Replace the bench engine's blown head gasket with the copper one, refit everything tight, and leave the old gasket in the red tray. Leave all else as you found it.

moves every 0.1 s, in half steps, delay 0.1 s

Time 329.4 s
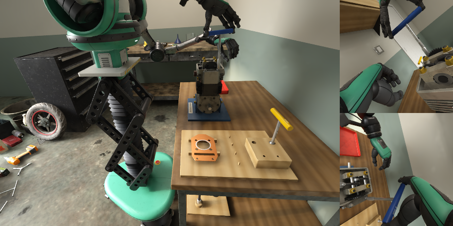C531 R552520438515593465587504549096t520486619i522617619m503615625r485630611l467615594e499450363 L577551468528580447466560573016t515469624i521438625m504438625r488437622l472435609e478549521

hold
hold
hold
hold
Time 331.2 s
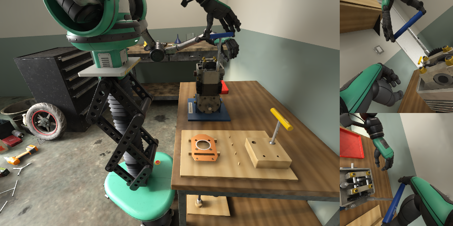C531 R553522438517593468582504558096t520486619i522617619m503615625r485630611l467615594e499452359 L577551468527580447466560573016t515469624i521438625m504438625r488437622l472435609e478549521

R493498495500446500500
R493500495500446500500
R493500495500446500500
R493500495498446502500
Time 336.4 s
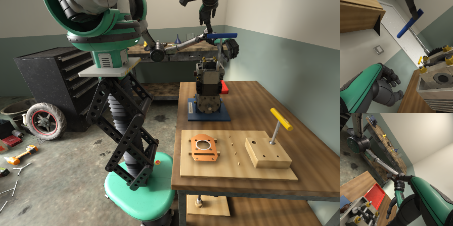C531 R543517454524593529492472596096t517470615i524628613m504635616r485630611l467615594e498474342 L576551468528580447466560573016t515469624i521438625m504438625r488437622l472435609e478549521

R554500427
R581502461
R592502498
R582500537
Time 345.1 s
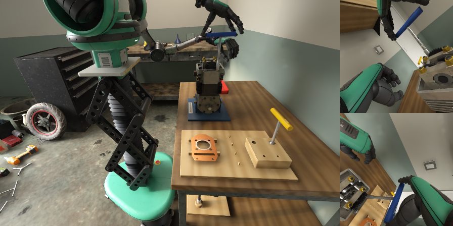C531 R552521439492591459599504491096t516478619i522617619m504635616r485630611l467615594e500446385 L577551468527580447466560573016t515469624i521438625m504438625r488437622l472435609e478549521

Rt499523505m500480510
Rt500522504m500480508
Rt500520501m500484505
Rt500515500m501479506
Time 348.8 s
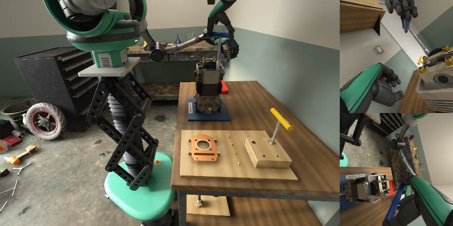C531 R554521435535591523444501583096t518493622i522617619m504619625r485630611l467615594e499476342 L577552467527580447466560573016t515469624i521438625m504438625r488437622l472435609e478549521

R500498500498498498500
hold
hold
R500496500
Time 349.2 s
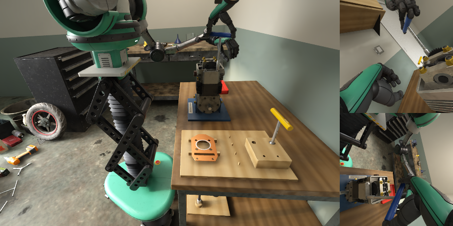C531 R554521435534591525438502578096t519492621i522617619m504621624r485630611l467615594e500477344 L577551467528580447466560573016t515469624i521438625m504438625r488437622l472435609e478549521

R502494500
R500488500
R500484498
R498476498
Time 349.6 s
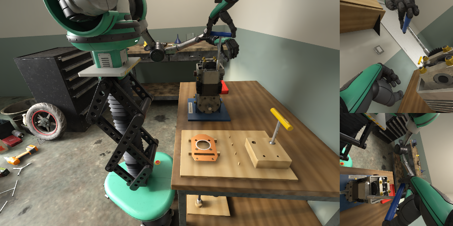C531 R554520435534591525438502578096t518494622i522617619m504618625r485630611l467615594e500477344 L577551468527580447466560573016t515469624i521438625m504438625r488437622l472435609e478549521

R500472498500502500500
R501476492500516500500
R503484484500532500500
R504488476498546502500e471474468
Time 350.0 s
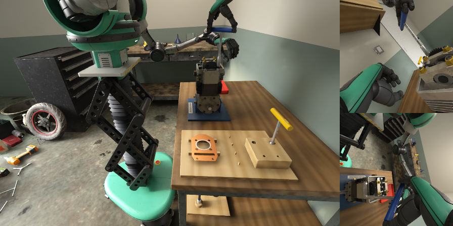C531 R555515434536591522443502582096t518492622i522617619m504619625r485630611l467615594e498474342 L577551468527580447466560573016t515469624i521438625m504438625r488437622l472435609e478549521

R503488472500550502500e467470467
R505488471500554500500e465462471
R506490473500554500500
R508488473500554502500
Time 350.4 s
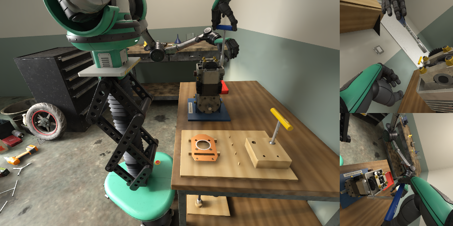C531 R556514428540591510471502596096t518491621i522617619m504620624r485630611l467615594e493470337 L577551467528580447466560573016t515469624i521438625m504438625r488437622l472435609e478549521

R508488473500554502500
R507488471500554502500e473456494
R509492469500552500500
R515502461498548500500
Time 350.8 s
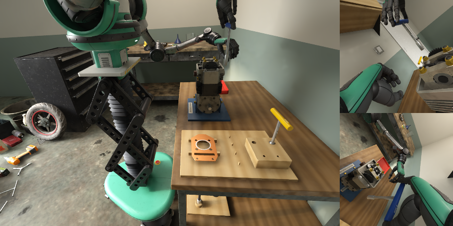C531 R558512422539592493513503599096t518491621i522617619m504620624r485630611l467615594e486460334 L577551467527580447466560573016t515469624i521438625m504438625r488437622l472435609e478549521

R522520450498540502500
R528544437500520502500
R534566431500498500500e492540473
R538578426500484500500e495554472
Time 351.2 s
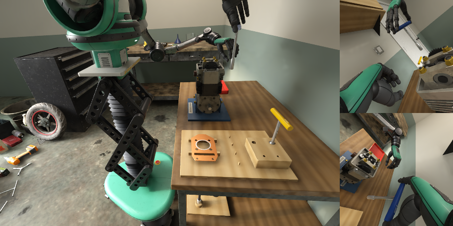C531 R562516413536592484534503594096t518491621i522617619m504620624r485630611l467615594e485460333 L576551468528580447466560573016t515469624i521438625m504438625r488437622l472435609e478549521

R538580428500480498500e498556476
R538580430502480498500
R536580430500480500500
R534578431500480500500
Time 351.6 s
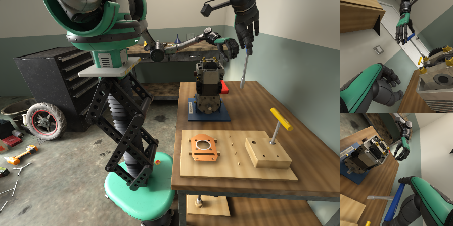C531 R570532398538592489522503597096t518491621i522617619m504620624r485630611l467615594e484471328 L577551467528580447466559573016t515469624i521438625m504438625r488437622l472435609e478549521

R532578429500480498500
R525578425500482498500
R515578420500484498500
R503576419500486498500e495542494
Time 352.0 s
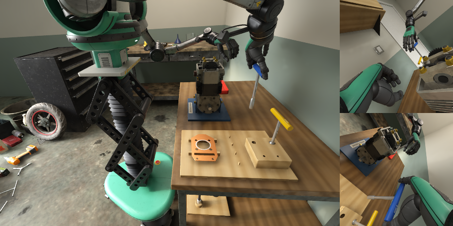C531 R576548384539592494509502600096t518491621i522617619m504620624r485630611l467615594e485484326 L577551467528580447466560573016t515469624i521438625m504438625r488437622l472435609e478549521

R495574420500488500500
R494568432500492500500
R495562448500494500500
R497550472498496498500
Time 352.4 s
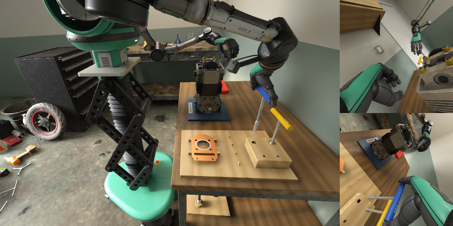C531 R576565368540592498501502600096t518491621i522617619m504620624r485630611l467615594e483494325 L577551467528580447466560573016t515469624i521438625m504438625r488437622l472435609e478549521

R499538490
R500520500
hold
hold
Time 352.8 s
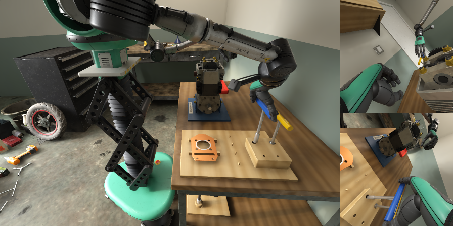C531 R576572365540591498500502600096t518491621i522617619m504620624r485630611l467615594e484497326 L577551467527580447466559573016t515469624i521438625m504438625r488437622l472435609e478549521

hold
hold
R498492500500498502500
R496488502
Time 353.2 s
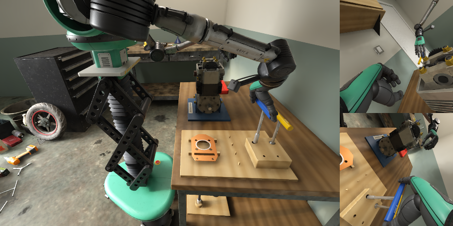C531 R576572365540591498500503600096t518491621i522617619m504620624r485630611l467615594e484497326 L577551467527580447466560573016t515469624i521438625m504438625r488437622l472435609e478549521

R498492502500498502500
R498502500
R500508500
R498508500
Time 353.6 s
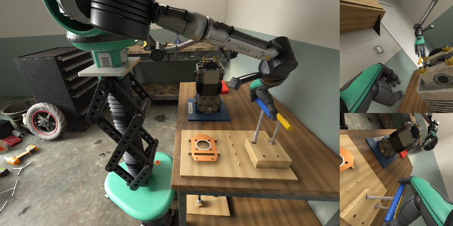C531 R576571365539592498498503600096t518491621i522617619m504620624r485630611l467615594e484497326 L577551467528580447466560573016t515469624i521438625m504438625r488437622l472435609e478549521

R500508502
R500508500
hold
hold
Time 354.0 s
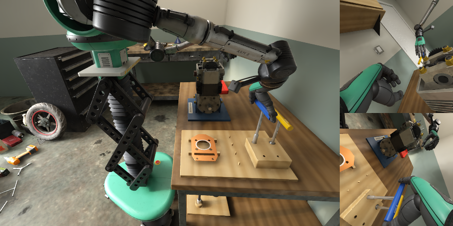C531 R576573366539592498498502600096t518491621i522617619m504620624r485630611l467615594e484498326 L577551467527580447466560573016t515469624i521438625m504438625r488437622l472435609e478549521

hold
R502486502
R504478502
hold
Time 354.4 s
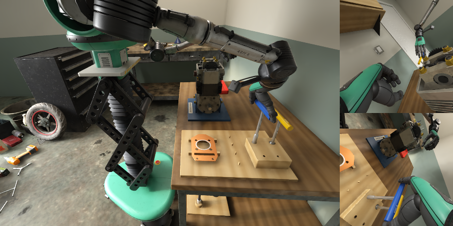C531 R576572366539592498498502600096t518491621i522617619m504620624r485630611l467615594e484497326 L577551467527580447466560573016t515469624i521438625m504438625r488437622l472435609e478549521

R500498502
R498506502
R500508500
R500508500e502498502
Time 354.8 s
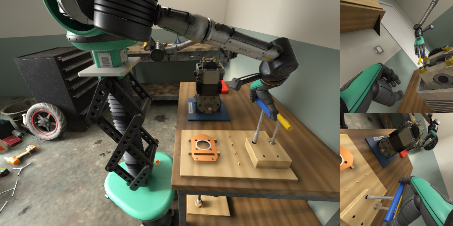C531 R577571366539592498498502600096t518491621i522617619m504620624r485630611l467615594e484497327 L577551467527580447466560573016t515469624i521438625m504438625r488437622l472435609e478549521

R500508500e502498502
R498506500e504500502
hold
hold
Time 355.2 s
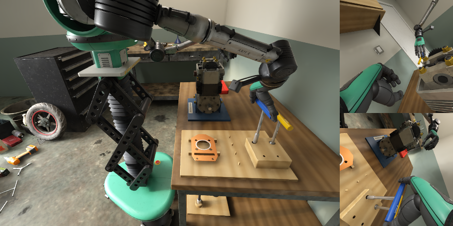C531 R577572366540592499498502600096t516490621i522617619m504620624r485630611l467615594e485497327 L576551468528580447466560573016t515469624i521438625m504438625r488437622l472435609e478549521

hold
R496494496502498498500
R491484495505498493500
R493486495
R496496498502498498500
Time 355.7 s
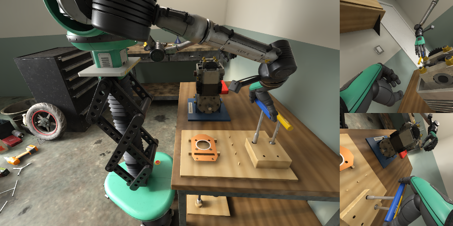C531 R576571365542591501497500600096t517491621i522617619m504620624r485630611l467615594e482497325 L577552467527580447466560573016t515469624i521438625m504438625r488437622l472435609e478549521

R498506500
R500508502
R500508500
R500508500
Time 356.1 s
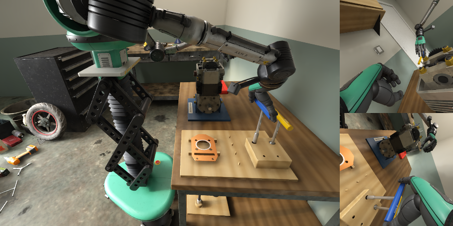C531 R576572365542591501496500600096t517491621i522617619m504620624r485630611l467615594e483498325 L577551467527580447466560573016t515469624i521438625m504438625r488437622l472435609e478549521

hold
hold
hold
hold
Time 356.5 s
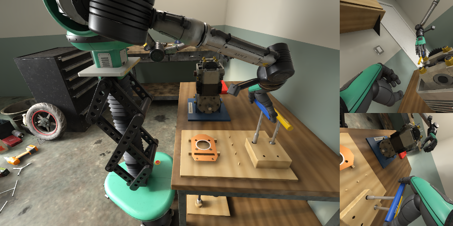C531 R576572365542591502497500600096t516491621i522617619m504620624r485630611l467615594e483498326 L576551467528580447466560573016t515469624i521438625m504438625r488437622l472435609e478549521

R500492500
R502482500
R502486500
R500496500
R498506500
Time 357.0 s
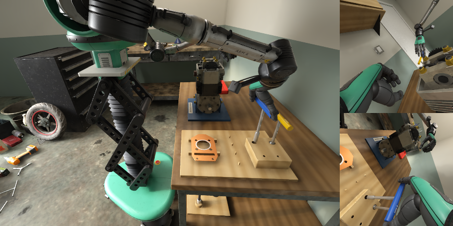C531 R576571365542591501497500600096t517491621i522617619m504620624r485630611l467615594e483497325 L577551467527580447466560573016t515469624i521438625m504438625r488437622l472435609e478549521

R500506500
R500508500
R500508500
R500506500
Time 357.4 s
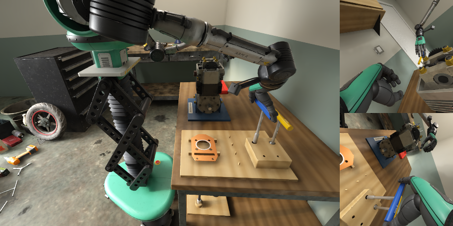C531 R576572365542591501497500600096t517491621i522617619m504620624r485630611l467615594e483498326 L577551467528580447466560573016t515469624i521438625m504438625r488437622l472435609e478549521

hold
R498504500
hold
hold
R498492498
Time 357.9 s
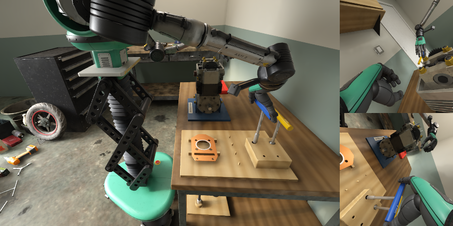C531 R576572365542591501497500600096t516490621i522617619m504620624r485630611l467615594e483498326 L576551467528580447466560573016t515469624i521438625m504438625r488437622l472435609e478549521

R494484497
hold
R498496498
R500504500
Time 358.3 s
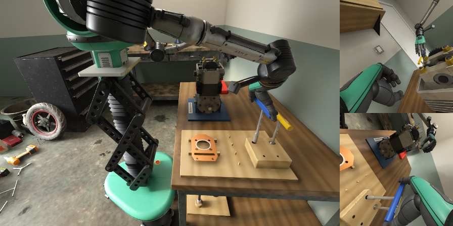C531 R575571365542591501497500600096t517491621i522617619m504620624r485630611l467615594e482498325 L577551467527580447466560573016t515469624i521438625m504438625r488437622l472435609e478549521

R500508500
R500510502
R500508500
R498504500
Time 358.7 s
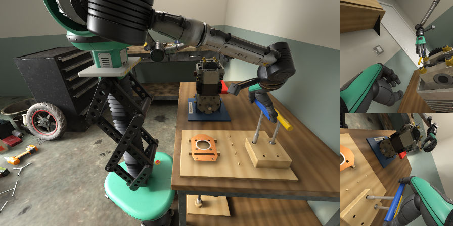C531 R576572365542591501497500600096t517490621i522617619m504620624r485630611l467615594e483498325 L577551467528580447466560573016t515469624i521438625m504438625r488437622l472435609e478549521

hold
hold
R500504500
hold
R502498502498502502500e504490502
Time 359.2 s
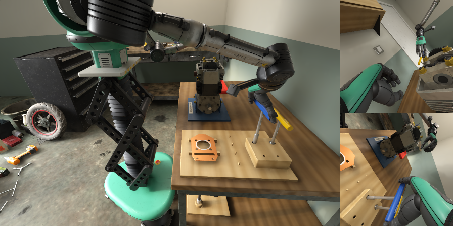C531 R575572365542591501497500600096t516491621i522617619m504620624r485630611l467615594e482499325 L576551467528580447466560573016t515469624i521438625m504438625r488437622l472435609e478549521

R506486503497506506500e510480505
R509482505497508506500
R506488503
R500502502
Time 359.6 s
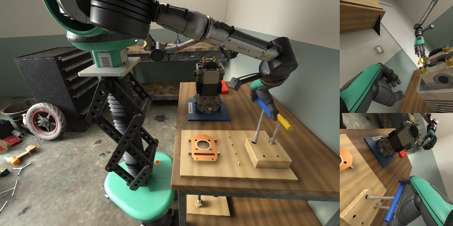C531 R576570365539592498500502600096t517491621i522617619m504620624r485630611l467615594e484496326 L577551467528580447466560573016t515469624i521438625m504438625r488437622l472435609e478549521

R498508500
R498508500
R498510500
R500506500
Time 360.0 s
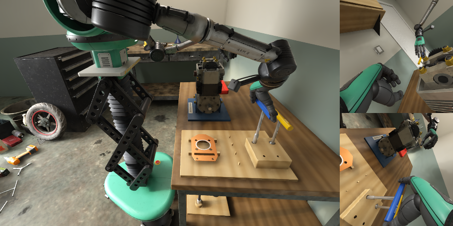C531 R576572365539592498500502600096t517491621i522617619m504620624r485630611l467615594e484497326 L577551467527580447466560573016t515469624i521438625m504438625r488437622l472435609e478549521

hold
R500498500
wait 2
R498518500
R498534500
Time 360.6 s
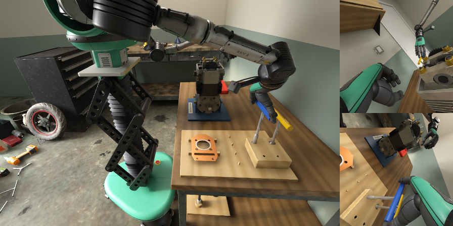C531 R576574365539592498500502600096t517491621i522617619m504620624r485630611l467615594e484498327 L577551467528580447466560573016t515469624i521438625m504438625r488437622l472435609e478549521

R498546500
R502538500
R500526500
hold
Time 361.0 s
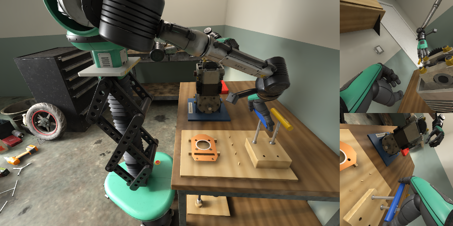C531 R576582365539592498500502600096t517491621i522617619m504620624r485630611l467615594e486502329 L577551467527580447466559573016t515469624i521438625m504438625r488437622l472435609e478549521

hold
hold
Rt510493500m500514494
Rt510494501m500519490
Rt512495500m500519489
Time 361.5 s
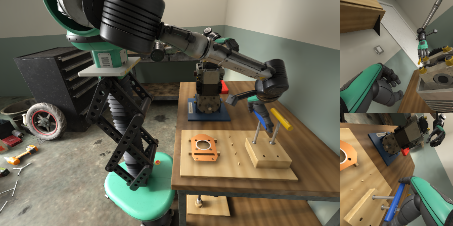C531 R576582365539592498501502600096t519490621i522617619m504622624r485630611l467615594e486502329 L577551467528580447466560573016t515469624i521438625m504438625r488437622l472435609e478549521

Rt499499500m500509494
Rt491501500m500499500
Rt488501500m500496503
R500500500t492501500m500496503
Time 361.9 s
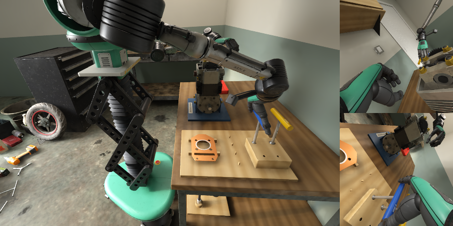C531 R576582365539592498500502600096t524485622i522617619m504639614r485630611l467615594e486502329 L577551467528580447466560573016t515469624i521438625m504438625r488437622l472435609e478549521

hold
hold
hold
R500494500
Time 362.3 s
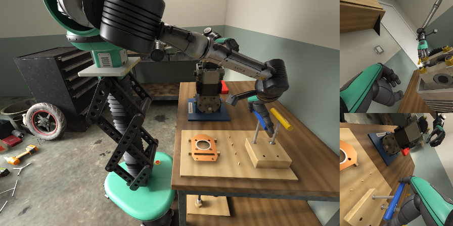C531 R576582365539592498500502600096t516486622i522617619m504635617r485630611l467615594e486502329 L577551467528580447466560573016t515469624i521438625m504438625r488437622l472435609e478549521

R500488500
R500480500
R500474500
R500462500e499476492
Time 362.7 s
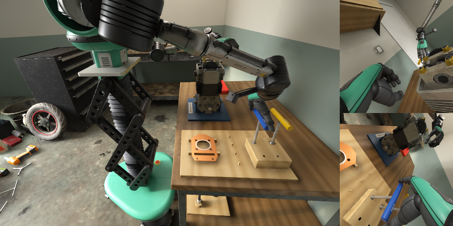C531 R576579365539592498500502600096t516486622i522617619m504635617r485630611l467615594e485501328 L577551467528580447466560573016t515469624i521438625m504438625r488437622l472435609e478549521

R502458500
R522468498
R542484496502498498500
R558492497
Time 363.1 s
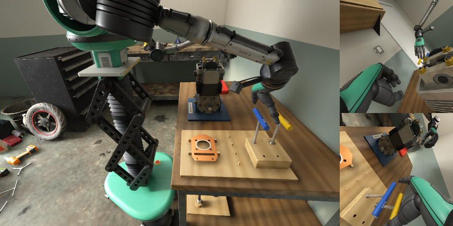C531 R579573365539592498500502600096t516486622i522617619m504635617r485630611l467615594e485497327 L576551467528580447466560573016t515469624i521438625m504438625r488437622l472435609e478549521

R560496495502498498500
R554494497
R542496496500500498500
R526496498500500496500
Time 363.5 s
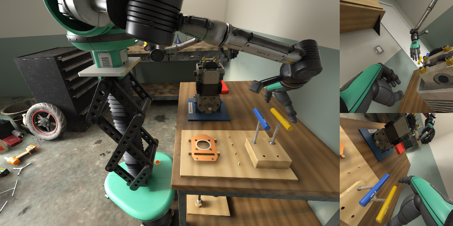C531 R590572365540591500499500600096t516486622i522617619m504635617r485630611l467615594e494501337 L577551467528580447466559573016t515469624i521438625m504438625r488437622l472435609e478549521

hold
hold
R498498498500500500500
hold
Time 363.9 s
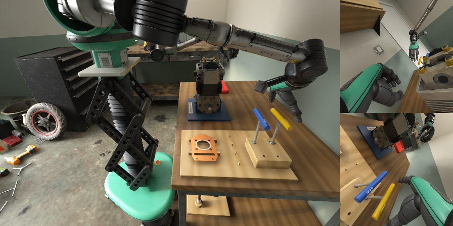C531 R592571364542591500499500600096t516486622i522617619m504635617r485630611l467615594e496502340 L577551467528580447466560573016t515469624i521438625m504438625r488437622l472435609e478549521

R500500500
hold
hold
hold
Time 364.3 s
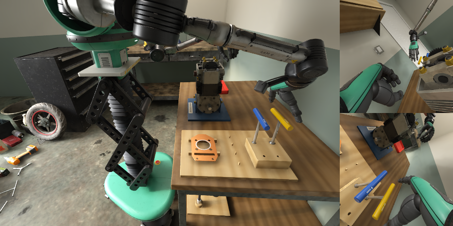C531 R592571364542591500499500600096t516486622i522617619m504635617r485630611l467615594e497502340 L577551467528580447466560573016t515469624i521438625m504438625r488437622l472435609e478549521

R494514501
R490530501
R492542501
R498538502
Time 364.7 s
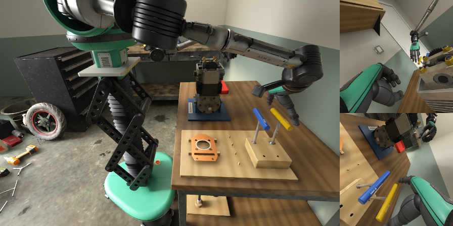C531 R591575364542591500499500600096t516486622i522617619m504635617r485630611l467615594e496503340 L577551467528580447466560573016t515469624i521438625m504438625r488437622l472435609e478549521

R504532502
R508524501
R506514499
hold
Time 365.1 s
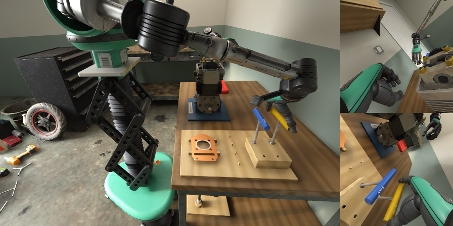C531 R592582364542591500499500600096t516486622i522617619m504635617r485630611l467615594e498508345 L577551467528580447466560573016t515469624i521438625m504438625r488437622l472435609e478549521

R500500500t509498500
Rt503498500
Rt499499500
Rt495500500
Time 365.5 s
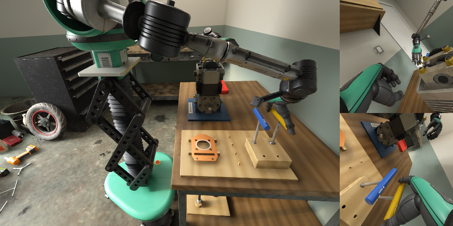C531 R592582364542591500499500600096t519484622i522617619m504635617r485630611l467615594e498508345 L577551467528580447466560573016t515469624i521438625m504438625r488437622l472435609e478549521

Rt496503501m500487506
Rt497515503m499480510
Rt498516503m499482508
Rt497512501m500485505
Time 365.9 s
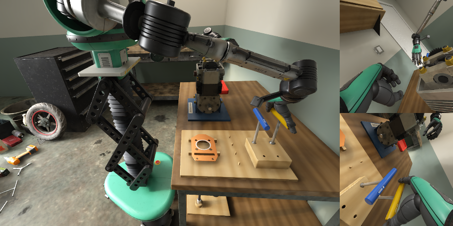C531 R592582364542591500499500600096t515490623i522617619m503623623r485630611l467615594e498508345 L577551467528580447466560573016t515469624i521438625m504438625r488437622l472435609e478549521

Rt502509501m501481506
Rt505508501
hold
Rt503509502m501485505
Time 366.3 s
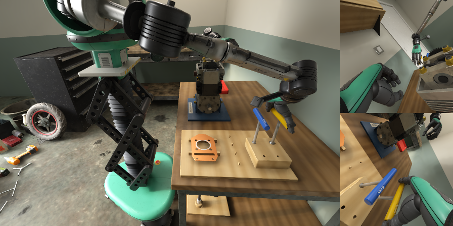C531 R592582365542591501499500600096t521490621i522617619m503620625r485630611l467615594e498508345 L577551468528580447466560573016t515469624i521438625m504438625r488437622l472435609e478549521

Rt501510502m502487504
hold
hold
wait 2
R500500504496502500500
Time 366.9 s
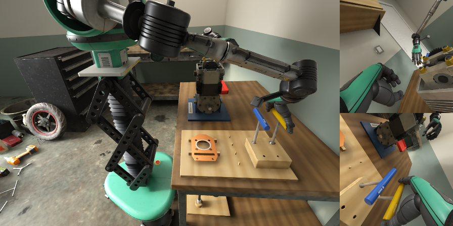C531 R592582365542591501499500600096t523490621i522617619m503619625r485630611l467615594e498508345 L577551468528580447466560573016t515469624i521438625m504438625r488437622l472435609e478549521

R501498508e499486494
R501494506496500498500
R500488502
R500476502498500500500
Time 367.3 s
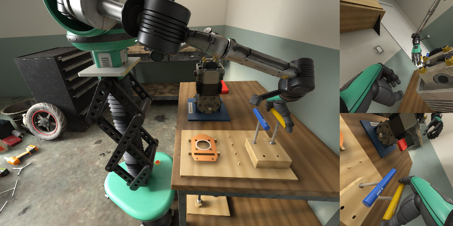C531 R592581365542591499500502600096t524489621i522617619m503619625r485630611l467615594e498506344 L577551467527580447466560573016t515469624i521438625m504438625r488437622l472435609e478549521

R500464502
R498450500
R498440500
R500432500
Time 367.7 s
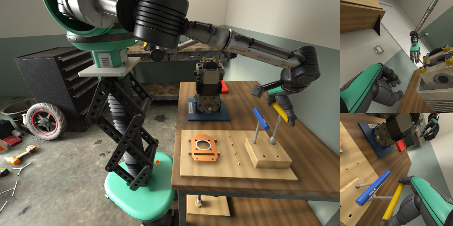C531 R592572366542591498500502600096t524490621i522617619m504619625r485630611l467615594e496501340 L577551467527580447466560573016t515469624i521438625m504438625r488437622l472435609e478549521

R498432504
R496430522500504500500e488456477
R496426543500510500500e486450477
R495416561500514500500e490444483
